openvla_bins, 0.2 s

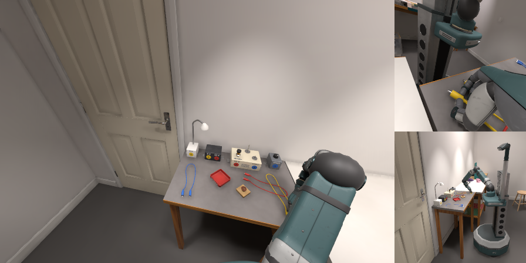R 465 395 615, 10 97 20, -94 16 -30, 0, tips 17 36 105, 18 57 107, 6 43 69. Base. Camera 664, 0 -84 -54

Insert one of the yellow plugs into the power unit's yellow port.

128 115 122 125 138 126 0 128 123 131 127 132 131 128 128 126 128 128 128
